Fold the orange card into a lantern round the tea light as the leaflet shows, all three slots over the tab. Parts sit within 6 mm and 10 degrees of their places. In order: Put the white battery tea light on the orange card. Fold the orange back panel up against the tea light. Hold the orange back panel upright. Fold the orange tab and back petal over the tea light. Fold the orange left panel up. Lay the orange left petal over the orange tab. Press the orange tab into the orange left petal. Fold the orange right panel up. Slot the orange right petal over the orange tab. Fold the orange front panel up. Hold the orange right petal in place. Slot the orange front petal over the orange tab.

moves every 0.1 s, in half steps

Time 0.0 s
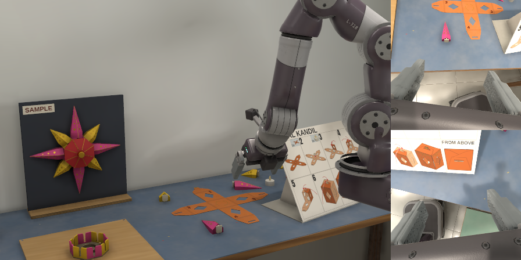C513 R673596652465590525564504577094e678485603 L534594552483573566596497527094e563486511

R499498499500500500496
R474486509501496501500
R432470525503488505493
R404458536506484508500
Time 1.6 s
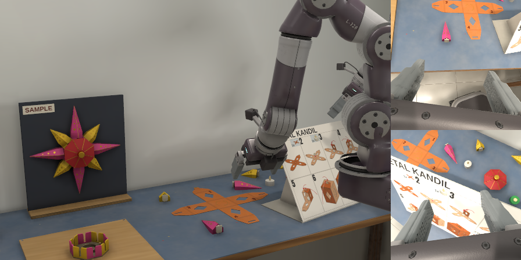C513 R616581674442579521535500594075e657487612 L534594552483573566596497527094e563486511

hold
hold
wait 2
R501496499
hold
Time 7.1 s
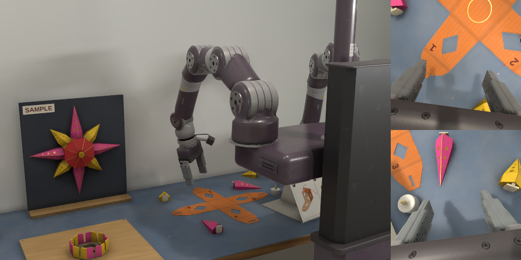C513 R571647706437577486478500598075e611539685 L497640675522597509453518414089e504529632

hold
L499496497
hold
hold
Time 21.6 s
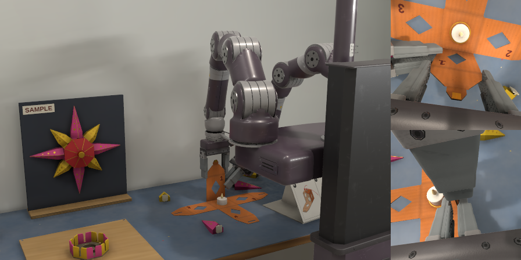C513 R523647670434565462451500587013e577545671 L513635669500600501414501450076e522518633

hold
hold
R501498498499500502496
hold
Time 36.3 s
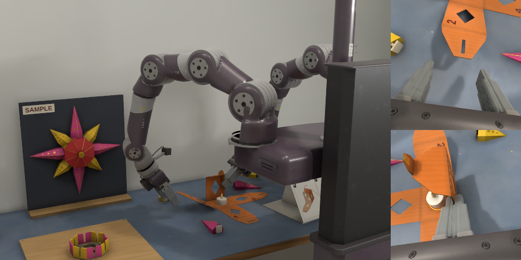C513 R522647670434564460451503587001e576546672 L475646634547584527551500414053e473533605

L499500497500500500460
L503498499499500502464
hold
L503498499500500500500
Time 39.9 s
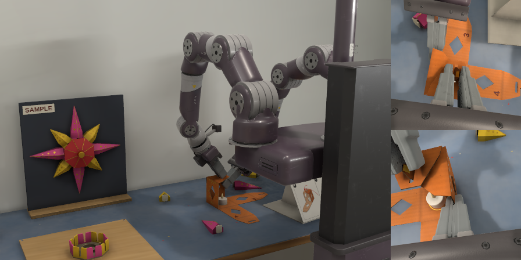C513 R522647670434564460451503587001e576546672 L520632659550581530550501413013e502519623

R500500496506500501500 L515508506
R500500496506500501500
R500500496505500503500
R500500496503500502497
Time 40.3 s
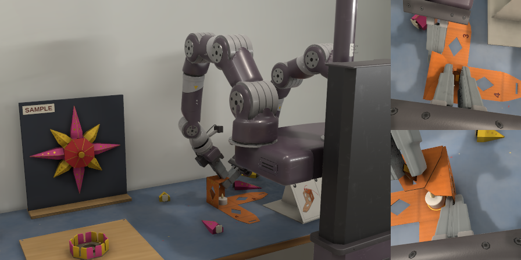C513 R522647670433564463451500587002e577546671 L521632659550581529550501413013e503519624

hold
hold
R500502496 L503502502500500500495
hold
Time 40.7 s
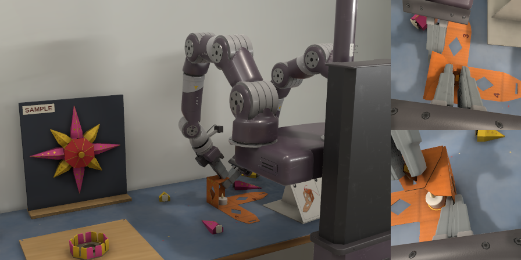C513 R522647670433564462451501587000e577546671 L521632659550581529549500413008e503519624

L503502502501498498495
L502502504503498499497
hold
L502502501500500500497
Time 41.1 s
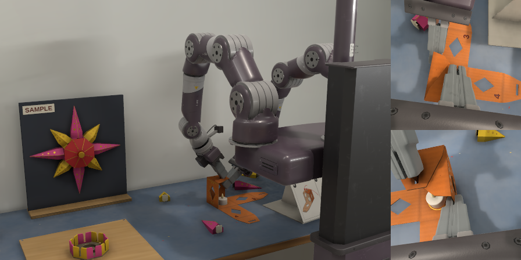C513 R522647670433564462451500587000e577546671 L521632660550581530550501413001e503519624

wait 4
L502500501500500500512
hold
hold
hold
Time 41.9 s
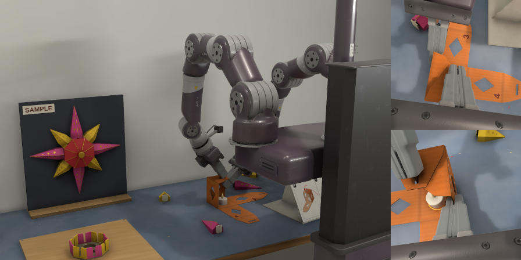C513 R522647670433564462451500587000e577546671 L521632660550581530550501413000e503519624

hold
hold
hold
hold
R499500497500500500520 L499492497501500498504
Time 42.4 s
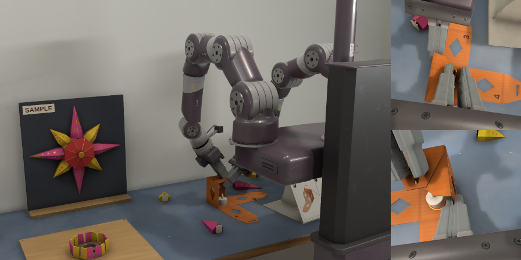C513 R522647670433564462451500587000e577545671 L521632660550581530550501413012e503519624

L494474494
R499500497502500501500 L491460492502500497504
L489456491503500495500
R515488506502500497500 L493468492
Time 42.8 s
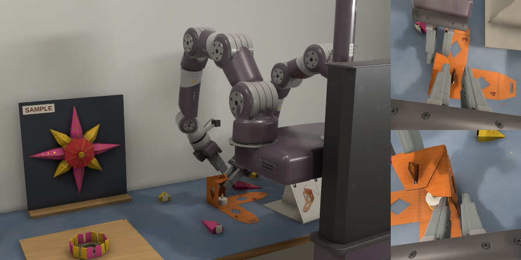C513 R522647670433564462451500587021e576546671 L519625659552579531550501414020e502514621

R537470519505500487500 L499484495
R544462537512500475520
R532468557518500464500
R522474570522500457520
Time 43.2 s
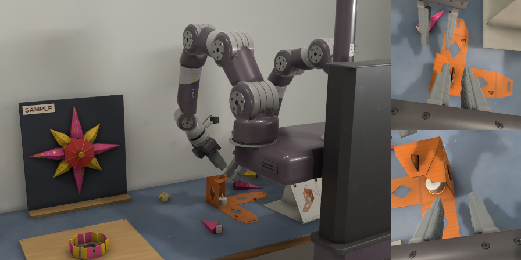C513 R529641678445577468451501587041e578534671 L519624658553579531550500413020e501513620

R519474575525500457500
R513478563520500465500
R505488531510500483500
hold
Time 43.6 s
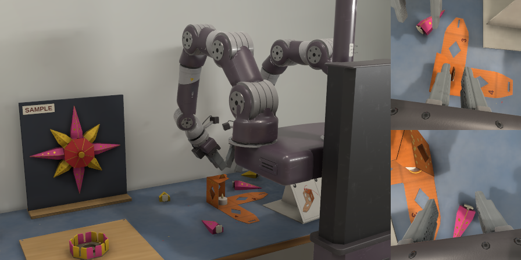C513 R532637690465591479451501587060e575526671 L519624658553579531550500413020e502513620

hold
hold
B496500500
B484500500
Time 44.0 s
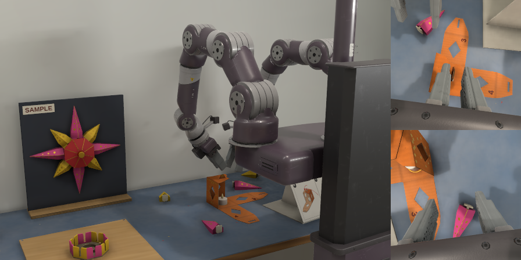C513 R532638690465591479451501587060e576526671 L519624658553579531550500413020e502513620

B468500500
B455500500
B451499500
B454499500
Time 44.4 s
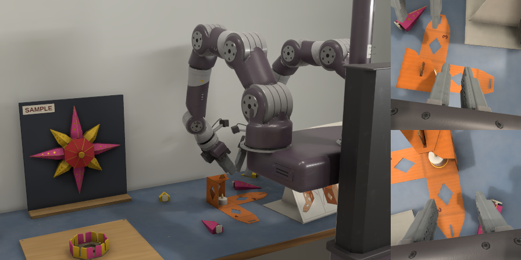C513 R541637674465591480451501587060e584526656 L528623642553579531550501413020e511512604

B465500500
B481500500
L494504510
hold
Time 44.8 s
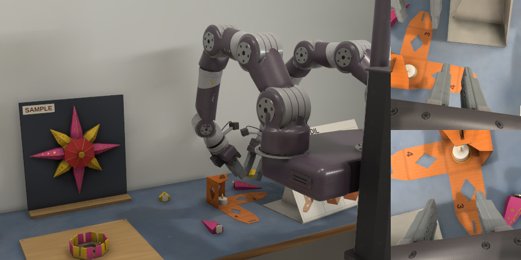C513 R546637665465591480451500587060e589527647 L533623634553579531550501414020e515513596

hold
hold
hold
hold
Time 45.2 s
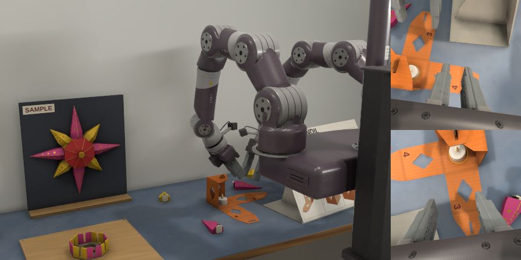C513 R545637667465591479451501587060e589526648 L533624635553579531550501413020e515513597

hold
hold
R502500501
R501498498500500500517
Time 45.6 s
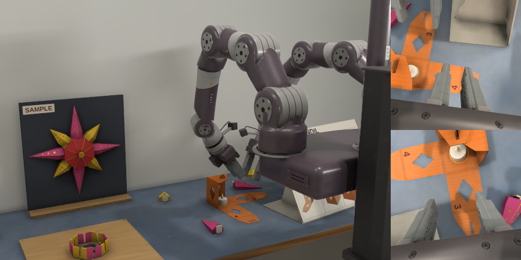C513 R545638667465591479451501587060e589526648 L532624635553579531550500413020e515513597

R509506508509500484500 L492522502502500497500
R522516526522500462528 L473560510504500493500
R525526537528500451500 L463582516505500491500
R519532539527500453500 L465586517505500491500
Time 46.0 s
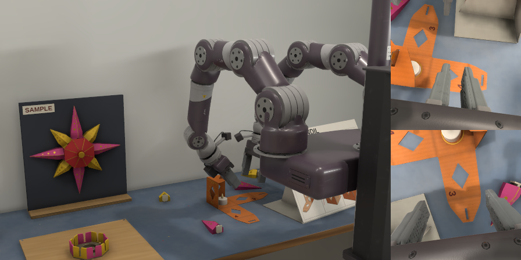C513 R549641671486599491451501587089e584527646 L528634637556576532550500413020e509525600

R515538530522500466500 L478576515
R511544513513500482500 L493562512503498499500
R508538502 L501544510
R504524500 L503526506
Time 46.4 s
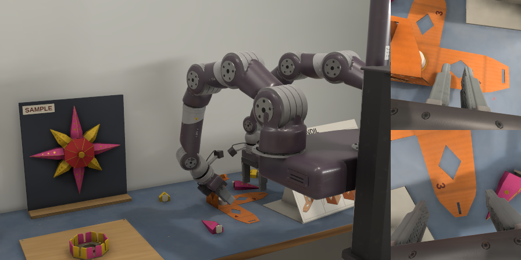C513 R551650675503600500451501587089e579536645 L525648640558574534550500413020e505540602

R503512499 L501512503
R501504498
hold
hold
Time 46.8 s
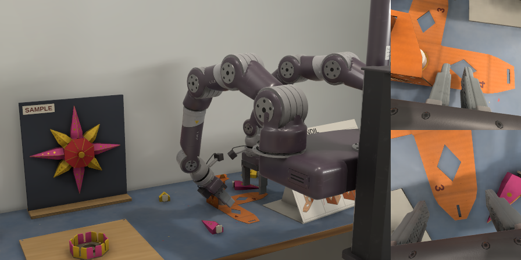C513 R551652675503600501451501587089e578537645 L525650641558574534550500414020e505542602

hold
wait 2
L504498498
hold
hold
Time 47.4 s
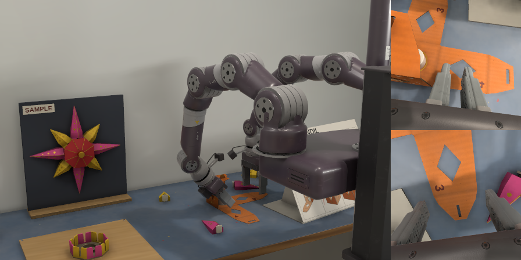C513 R551652675502600501451501587089e578537645 L525650640558574534550500414020e506542602

R503502499500500500497 L501500498
R503518499503500499497 L501514498
R505534499 L501528498
R504534498 L501526498
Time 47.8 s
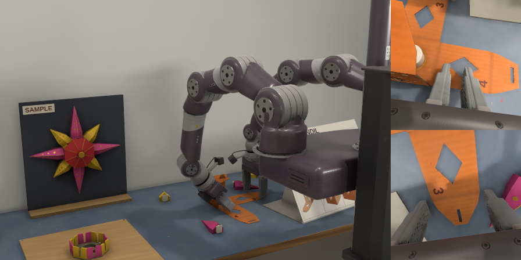C513 R552657675503600502451500587086e578541645 L525654640558574534550500414020e505545602

R503522499 L501516498
R501508498 L501508498
L502504497
hold
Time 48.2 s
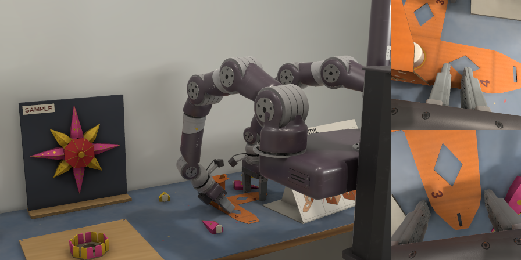C513 R551659675503600502451500587086e578544646 L525655640558574534550501413020e505547602

hold
hold
R503502499500500500493
hold
L502504497497500501500
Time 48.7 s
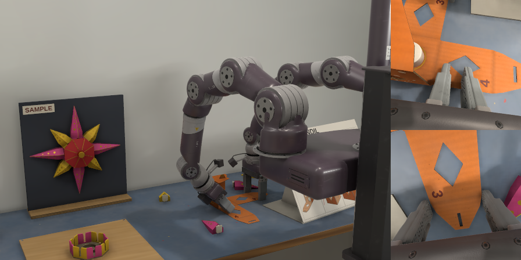C513 R552659675503600501451500587079e578544646 L525655640558574534550501414020e505547602

R500500500502500501494
hold
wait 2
R501490498500500500495
R499476497
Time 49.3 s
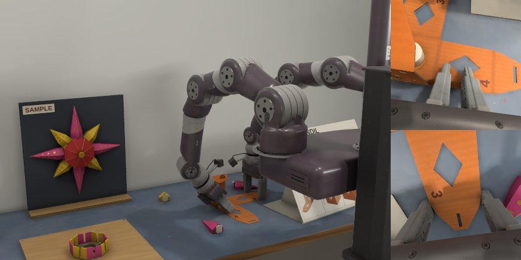C513 R552658675503600501450500587077e578543646 L525655640558574534550500413020e505547602

R496460495
R492452493499500502500
R486450492
R481452489499500502500
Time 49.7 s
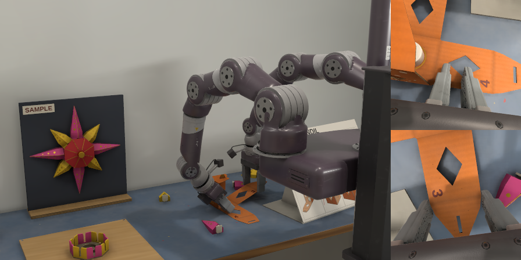C513 R550649674502600501450500587077e578535644 L525655640558574534550500414020e505547602

R476454486
R471458483501502503500
R467464481
R464470479499500502500
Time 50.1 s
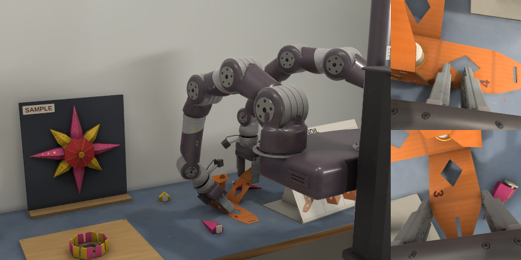C513 R544640671501600501451500587077e576529640 L525655640558574534550500414020e505547602

R460476477
R462484478
R477492484
hold
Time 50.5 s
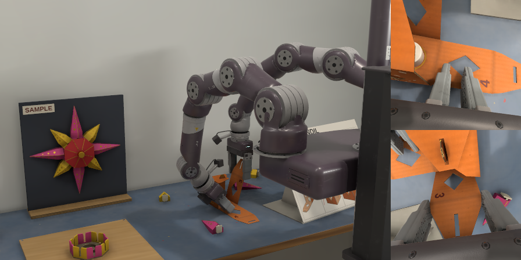C513 R536636667501600500451500587077e573528637 L525655640558574534550500414020e505547603

R501502498
hold
R501504498502500501512
hold
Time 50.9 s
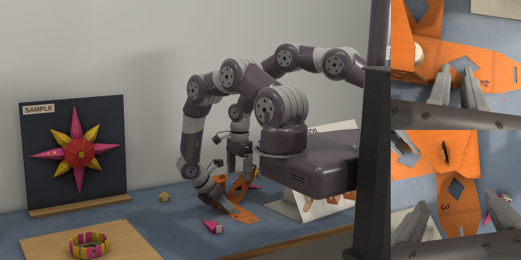C513 R536636666501600501451500587089e573528637 L525655640558574534550500414020e505547602

hold
R502498501
R505498503498500503500
R525502512491500516500
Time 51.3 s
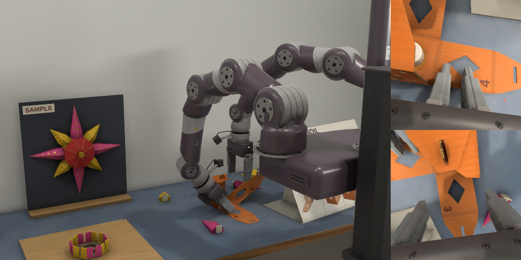C513 R537637667498600499451500587089e573528637 L525655640558574534550500414020e505547602

R551508524483500529500
R576518541477500540500
R593526551475500543471
R595530552477500544500
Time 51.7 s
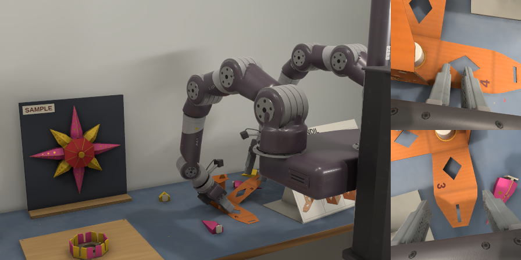C513 R553641676470594482451501587065e589529651 L525655640558574534550500413020e505547602

R584528546479498541460
R558522531486498529474
R530516515493500517473
R510508503
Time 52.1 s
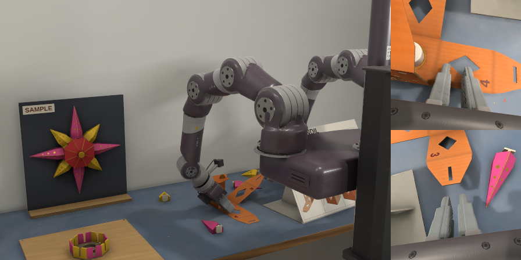C513 R564646683453584474451500587014e605539661 L525655640558574534550500413020e505547602

R498500496499500502500
R473486482498500503500
R448474470496500507500
R439462465
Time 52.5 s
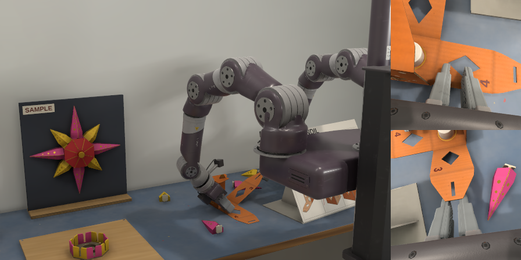C513 R557643678451582472451500587014e603538659 L525655640558574534550500413020e505547602

R444452465498500503500
R445448466
R445452468
R445460468
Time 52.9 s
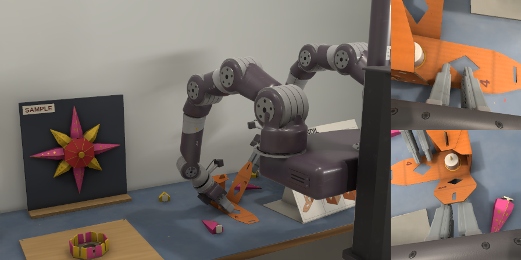C513 R545632671450582472451500587014e596529654 L525655640558574534550500413020e505547602

R446468469
R446478469
R448484470
R455492474
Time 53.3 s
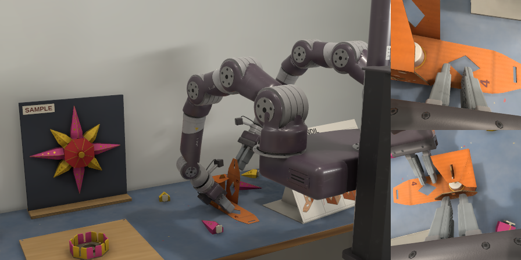C513 R533628665450582472451500587014e589526648 L525655640558574534550500413020e505547602

R464496479
R478498485
R489498491
hold
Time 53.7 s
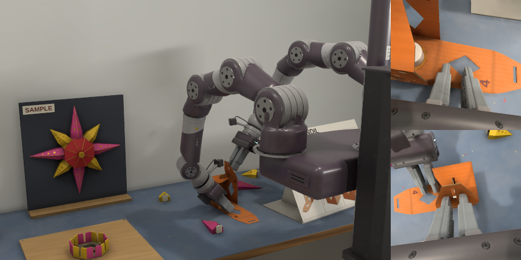C513 R529628662450582472451500587014e586526646 L525655640558574534550500413020e505547602

hold
hold
hold
R487500490499500502500
R473502482
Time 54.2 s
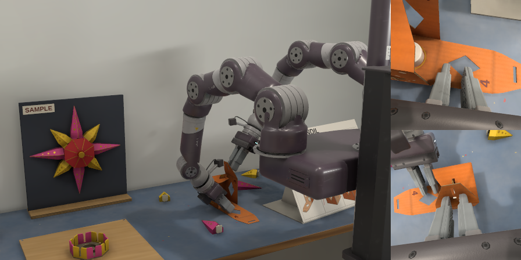C513 R527628662449581471451500587014e585526646 L525655640558574534550500413020e505547602

R472506481499500502500
R477508484
R484508488
R487508490
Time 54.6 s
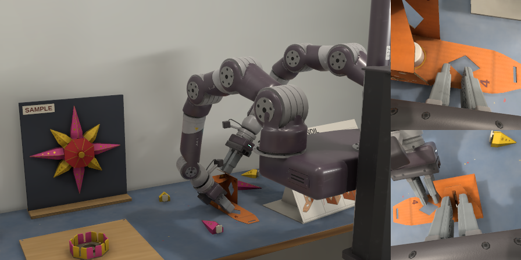C513 R522630658449581471451500587014e582529644 L525655640558574534550500414020e505547602

R487508490
R486506492
R486506492
R489506491
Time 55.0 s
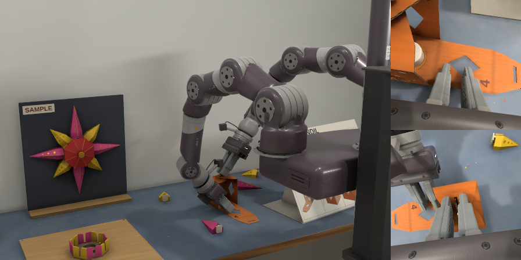C513 R519632657449581471451500587014e580531643 L525655640558574534550500414020e505547602

R492504493
hold
hold
hold
hold
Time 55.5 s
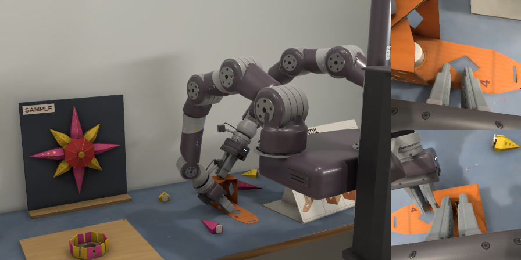C513 R518632656449581471451500587014e579532642 L525655640558574534550500414020e505547602

R508486502500500500509 L505476484
R512474507 L507454472500506504520
R520470514499500502500 L521458468498534520500
R523474520498500503500 L536478465496564535540
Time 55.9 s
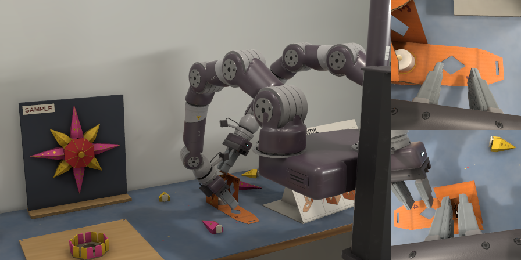C513 R521628658448580471451500587023e581528643 L527649635555580524535504406054e507538602

R520486537497500505500 L541486468498580543500
R515500550496500507500 L539488472500584544519
R507508541496500507500 L536488474503586543500
R499510525497500505478 L531488474507586541510
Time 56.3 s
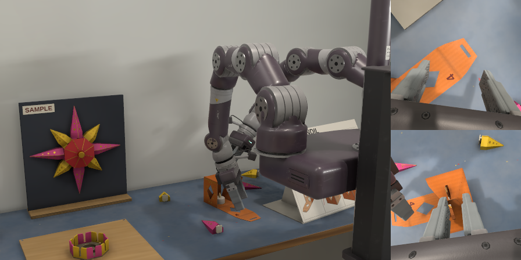C513 R523628667445577468451501587023e585532648 L535647629532595497472506404089e523528609

L524494479511582536500
R500500500502500501500 L512502486513578530500
L504512493513574526500
L499520497513566521500
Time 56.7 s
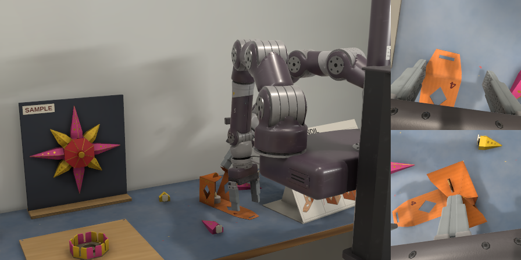C513 R523629668444577468451500587000e585534649 L537648627507600495424502436089e537524611

L500520500511546513500
L500514500506526506500
hold
L501500498502502501500
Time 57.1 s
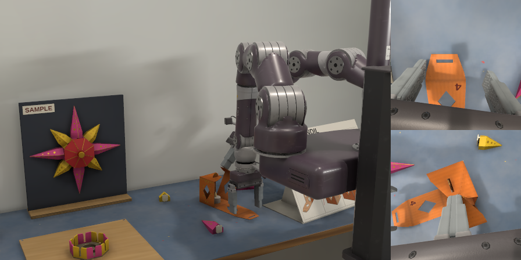C513 R522629668444577468451500587000e585534649 L537651628502600498413501450089e540526613

hold
hold
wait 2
L499498497
L498498496
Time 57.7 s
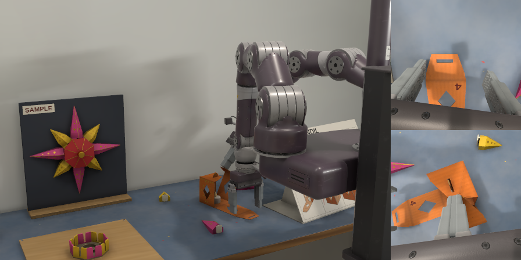C513 R523629668444577468451500587000e585534649 L537651628502600498413501450089e540526612

hold
hold
hold
L500504516500488500497
L500508532499478502500
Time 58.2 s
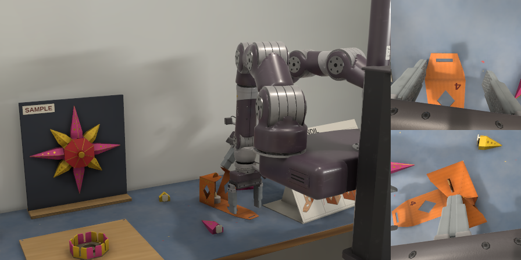C513 R523629668444577468451500587000e585534649 L537651629502600498415501447086e539526613

L500512537499476502500
L500514532500478500500
L501520519
L501522505502496501500
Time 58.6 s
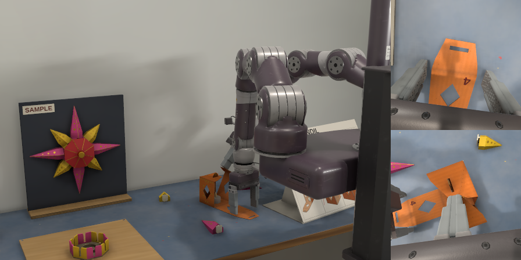C513 R523629668444577468451500587000e585534649 L537655636502600497424500435086e540531615

L501520498502498501500
L501514498
hold
L499504497
